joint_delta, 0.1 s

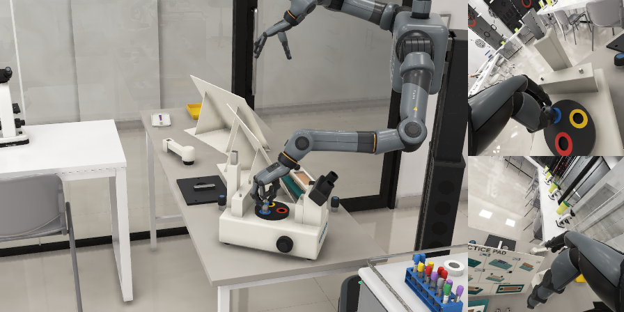R joints 97 38 -66 87 -113 87 -111, 562 68 493, 0 0 -100, 100 0 0, 96, tips 17 -13 122, 29 106 123, 6 107 125, -18 107 121. L joints -5 42 7 89 28 -56 26, 504 575 154, 0 -1 -100, -88 -47 0, 16, tips 18 -31 123, 25 -62 125, 6 -63 124, -13 -40 61. Torso joints 845. Base. Camera 278 2343 1059, 17 -90 -39, -98 -19 2

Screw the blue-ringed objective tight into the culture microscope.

R500498499498499500500500t500500500 L496596489456801553164485t500488497i500506498m500504498r500500498 B500500500
